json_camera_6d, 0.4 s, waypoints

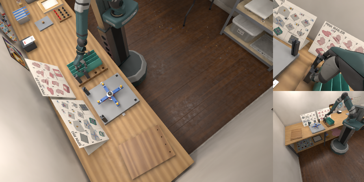R -452 -183 1383, 23 60 77, -81 55 -19, 27, tips 15 18 124, 15 76 125, 6 44 74. Base. Camera 2100, -8 -42 -90
{"arm": {"position": [-0.452, -0.183, 1.383], "rotation": [0.537, 0.578, -0.614, -0.811, 0.553, -0.188], "gripper": 0.027, "thumb": [0.015, 0.018, 0.124], "index": [0.015, 0.076, 0.125], "middle": [0.006, 0.044, 0.074]}, "base": [0.000, 0.000, 0.000]}

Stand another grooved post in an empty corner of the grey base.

{"arm": {"position": [-0.450, -0.171, 1.409], "rotation": [0.536, 0.579, -0.614, -0.812, 0.553, -0.187], "gripper": 0.027, "thumb": [0.015, 0.017, 0.124], "index": [0.015, 0.075, 0.125], "middle": [0.006, 0.044, 0.075]}, "base": [0.000, 0.000, 0.001]}
